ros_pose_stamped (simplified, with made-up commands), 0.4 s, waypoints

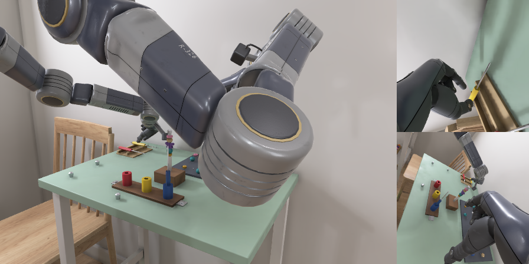R 359 -301 243, 6 16 -99, 34 92 17, 72, tips 15 -12 123, 15 106 124, 6 44 74, -10 40 67, -21 39 59. L 677 207 47, 0 71 -71, -100 0 0, 12, tips 15 -27 124, 16 -65 125, 6 -44 74, -10 -40 66, -21 -39 60. Base. Camera -215 -558 391, 84 47 -26, 49 -87 2
right_pose: {position: {x: 0.3593, y: -0.3012, z: 0.2426}, orientation: {x: 0.176, y: 0.981, z: 0.083, w: 0.017}}
right_gripper: {position: 0.0719}
right_thumb: {thumb_x: 0.0151, thumb_y: -0.0123, thumb_z: 0.1230}
right_index: {index_x: 0.0153, index_y: 0.1056, index_z: 0.1238}
right_middle: {middle_x: 0.0060, middle_y: 0.0437, middle_z: 0.0743}
right_ring: {ring_x: -0.0100, ring_y: 0.0400, ring_z: 0.0665}
right_little: {little_x: -0.0211, little_y: 0.0393, little_z: 0.0595}
left_pose: {position: {x: 0.6767, y: 0.2071, z: 0.0468}, orientation: {x: -0.654, y: 0.653, z: 0.270, w: 0.270}}
left_gripper: {position: 0.0122}
left_thumb: {thumb_x: 0.0153, thumb_y: -0.0269, thumb_z: 0.1239}
left_index: {index_x: 0.0156, index_y: -0.0647, index_z: 0.1249}
left_middle: {middle_x: 0.0064, middle_y: -0.0435, middle_z: 0.0742}
left_ring: {ring_x: -0.0096, ring_y: -0.0402, ring_z: 0.0658}
left_little: {little_x: -0.0211, little_y: -0.0387, little_z: 0.0597}
base: {forward: 0.0000, left: 0.0000, turn_left: 0.000}

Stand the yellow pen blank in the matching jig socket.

right_pose: {position: {x: 0.3595, y: -0.3008, z: 0.2427}, orientation: {x: 0.174, y: 0.981, z: 0.083, w: 0.020}}
right_gripper: {position: 0.0710}
right_thumb: {thumb_x: 0.0149, thumb_y: -0.0120, thumb_z: 0.1231}
right_index: {index_x: 0.0154, index_y: 0.1057, index_z: 0.1241}
right_middle: {middle_x: 0.0059, middle_y: 0.0434, middle_z: 0.0747}
right_ring: {ring_x: -0.0101, ring_y: 0.0392, ring_z: 0.0673}
right_little: {little_x: -0.0214, little_y: 0.0390, little_z: 0.0601}
left_pose: {position: {x: 0.6767, y: 0.2071, z: 0.0268}, orientation: {x: -0.655, y: 0.652, z: 0.270, w: 0.270}}
left_gripper: {position: 0.0101}
left_thumb: {thumb_x: 0.0148, thumb_y: -0.0282, thumb_z: 0.1241}
left_index: {index_x: 0.0153, index_y: -0.0651, index_z: 0.1250}
left_middle: {middle_x: 0.0064, middle_y: -0.0436, middle_z: 0.0734}
left_ring: {ring_x: -0.0096, ring_y: -0.0402, ring_z: 0.0649}
left_little: {little_x: -0.0209, little_y: -0.0386, little_z: 0.0597}
base: {forward: -0.0003, left: 0.0000, turn_left: 0.000}
